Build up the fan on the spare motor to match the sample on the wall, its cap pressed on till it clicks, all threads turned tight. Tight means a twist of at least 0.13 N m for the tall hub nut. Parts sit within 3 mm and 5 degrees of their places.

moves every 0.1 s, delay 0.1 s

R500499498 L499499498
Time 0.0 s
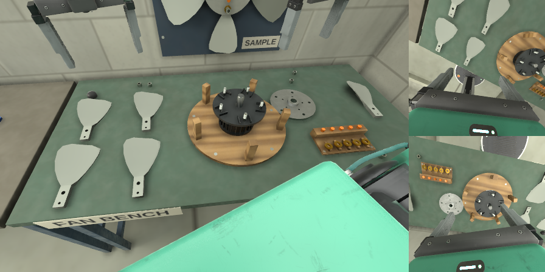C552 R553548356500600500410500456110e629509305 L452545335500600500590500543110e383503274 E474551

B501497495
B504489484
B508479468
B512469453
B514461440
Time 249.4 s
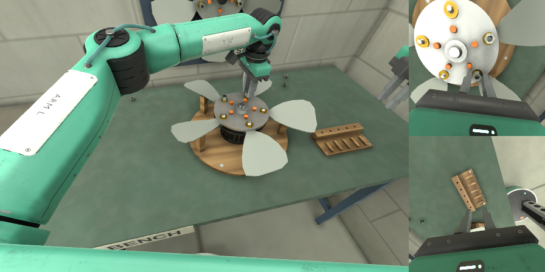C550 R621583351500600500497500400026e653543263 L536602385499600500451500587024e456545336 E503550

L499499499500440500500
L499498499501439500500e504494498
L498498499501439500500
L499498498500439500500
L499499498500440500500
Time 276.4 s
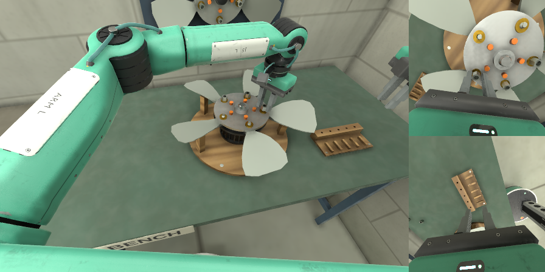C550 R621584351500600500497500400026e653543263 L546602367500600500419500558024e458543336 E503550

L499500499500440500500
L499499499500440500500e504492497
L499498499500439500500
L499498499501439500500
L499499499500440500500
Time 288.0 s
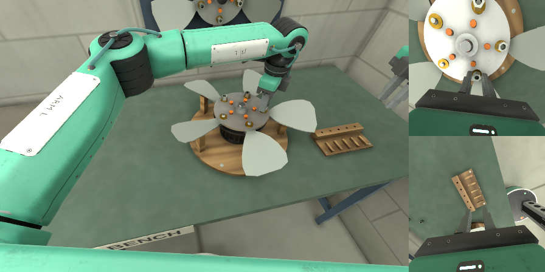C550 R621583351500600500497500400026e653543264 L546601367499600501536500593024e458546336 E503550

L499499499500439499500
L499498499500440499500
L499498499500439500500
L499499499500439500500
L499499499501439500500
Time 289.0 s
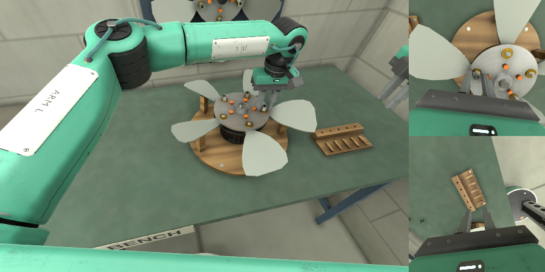C550 R621583351500600500497500400026e653543264 L546601367500600500403500476024e458541335 E503550

L499498498500439500500
L499499499500440500500
L499499499500439500500
L499499499501452500476
L499499499500476500500
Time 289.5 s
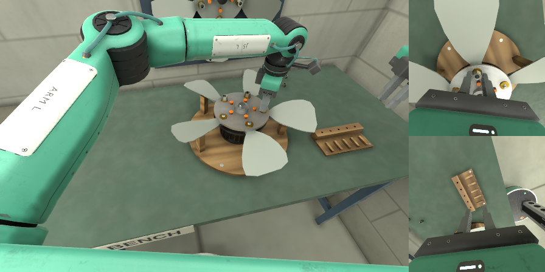C550 R621583351500600500497500400026e653543264 L546601366500600500471500404017e458537335 E503550

L499499499
hold
L499499499500514500500
L499499499500537500500
L499499499500553500500
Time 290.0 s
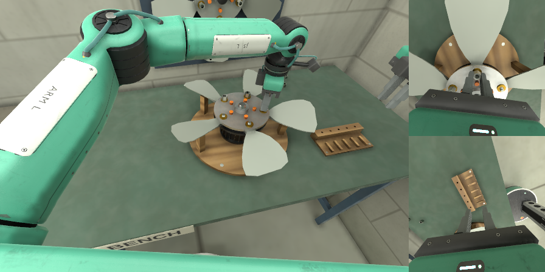C550 R621583351500600500497500400026e653543264 L546601367500600500455500411016e458538335 E503550

L499499499500560500500
L499499499500560500500
L499499499500561500500
L498499499500560500500
L498499498500561500500
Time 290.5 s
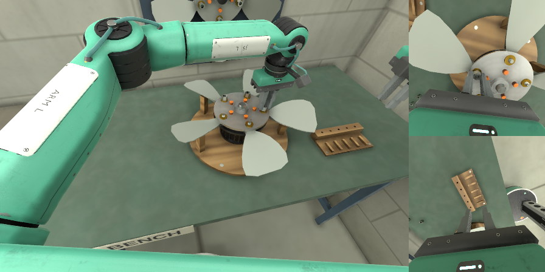C550 R621583351500600500497500400026e653543263 L547601367500600500400500498016e458541335 E503550

L498499498500561500500
L498499498500560500500
L498499498500560500500
L497499499500560501500
L497499499500561501500
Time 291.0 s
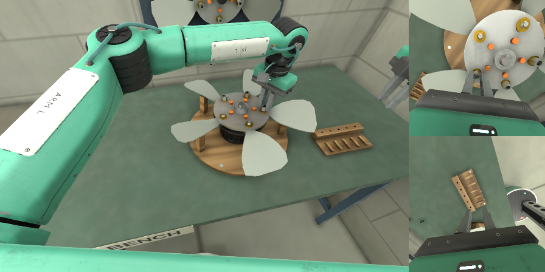C550 R621583351500600500497500400026e652543263 L547601366500600500452500588016e457544336 E503550

L497499499500560501500
L497499499500561501500
L497499499500561501500
L497499500500561500500
L497499500500561500500
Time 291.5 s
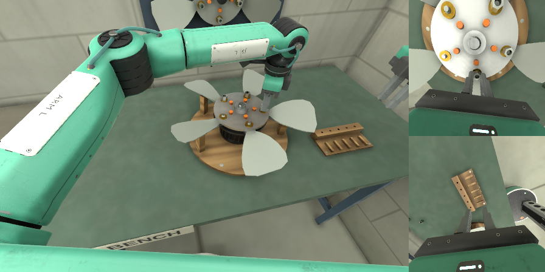C550 R621583351500600500497500400026e652543264 L547601366500600500556500583016e457546336 E503550

L497499500500560501500
L497499500500560501500
L497499501500561500500
L497498501500561500500
L498498501501561500500
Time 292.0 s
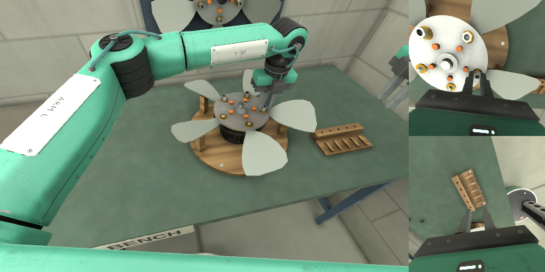C550 R621583351500600500497500400026e653543264 L546601366500600500599500489016e457547336 E503550

L498498501501560500500
L498498501501547500500
L498498501501524500500
hold
hold
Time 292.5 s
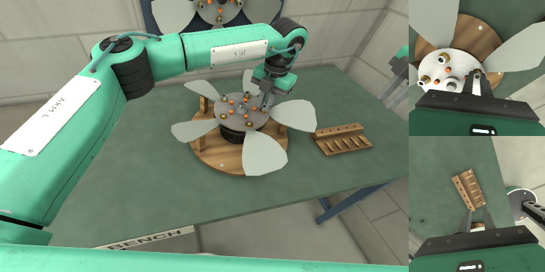C550 R621583351500600500497500400026e653543264 L546602366500600500572500431016e457548336 E503550

L498498500501500500510
L498498500501500500508
hold
hold
L500499499500495500500
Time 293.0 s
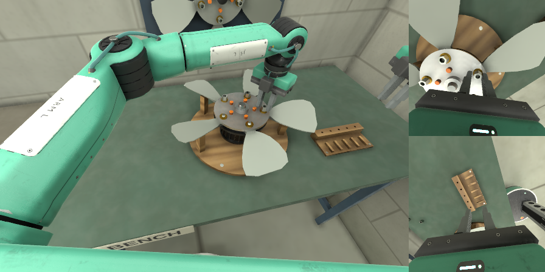C550 R621583351500600500497500400026e653543263 L546601366500600501572501431024e457548336 E503550

L500499499500475500500
L499499499500454500500
L498499499500442500500
L498499499500440499500
L499499499501439499500
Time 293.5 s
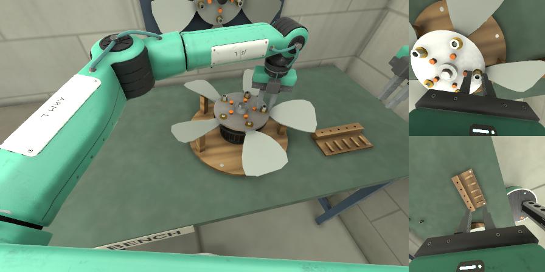C550 R621583351500600500497500400026e653543263 L546601367500600500600500501024e457547336 E503550

L499499499501439500500
L499498499500439500500
L499498499500440500500
L499499499500440500500
L499499498500440499500
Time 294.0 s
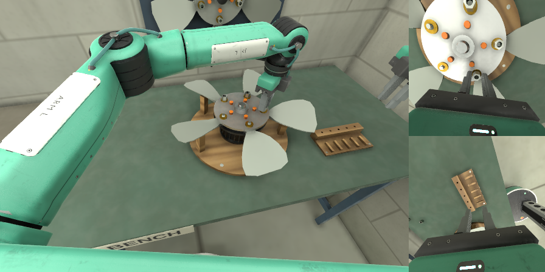C550 R621583351500600500497500400026e653543264 L546601367499600500546500589024e458546336 E503550

L498499499500439499500e501494499
L498499499500439500500
L499499499500439500500
L499499498501440500500
L499499499501440500500
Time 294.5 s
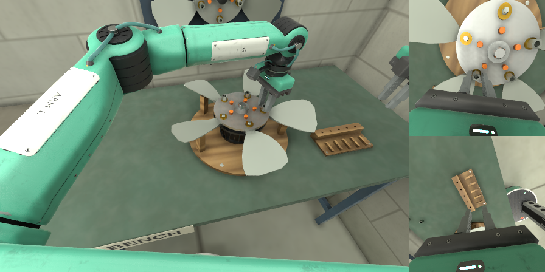C550 R621583351500600500497500400026e653543264 L546601367499600500442500582024e458543336 E503550

L499499499500439500500
L499499499500439499500
L499498499500440500500
L499498499500439500500
L499499498500439500500
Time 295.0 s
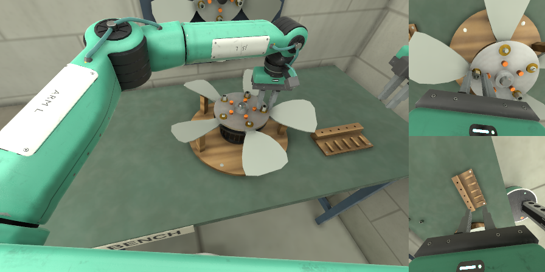C550 R621583351500600500497500400026e653543264 L547601367500600500401500486024e458540335 E503550

L498499499501440500500
L499499499500439500500
L499499499500440500500
L499499499500443500476
L499498498500463500500
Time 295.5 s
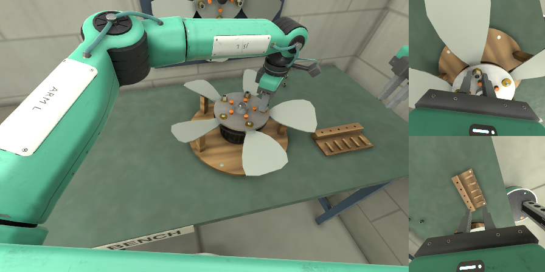C550 R621583351500600500497500400026e653543264 L546601366499600500464500407017e458537335 E503550

hold
L499498499500498500500
L499498499500504500500
L499499499500525500500
L499499499500547500500
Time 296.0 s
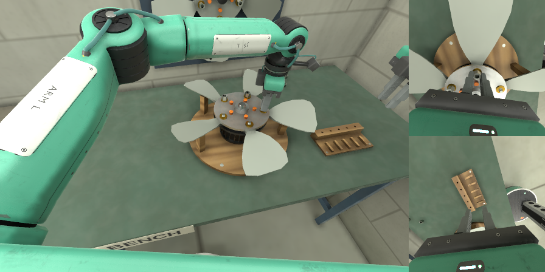C550 R621583351500600500497500400026e653543264 L546601366499600500463500407016e459538335 E503550

L499499499500559500500
L499498499500561500500
L499498499500561500500
L498498499500561500500
L498498499500561500500
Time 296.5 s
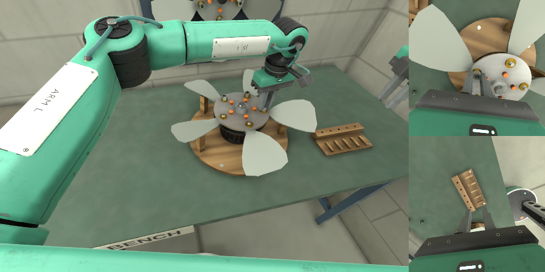C550 R621583351500600500497500400026e653543263 L546601366499600500401500489016e458541335 E503550

L498498499500561500500
L498498499500562500500
L498498499500562500500
L498498499500561500500
L497498499500562501500
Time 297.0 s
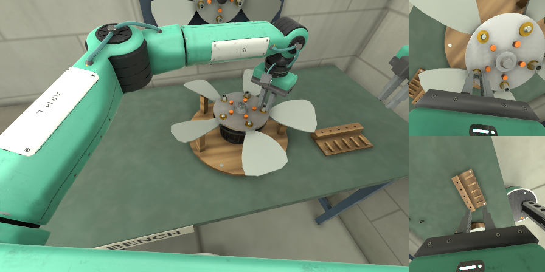C550 R621583351500600500497500400026e652543263 L547601366500600500445500584016e457544336 E503550

L497498499500562501500
L497498499500562501500
L497498499500562501500
L497498500500561501500
L497498500500561501500
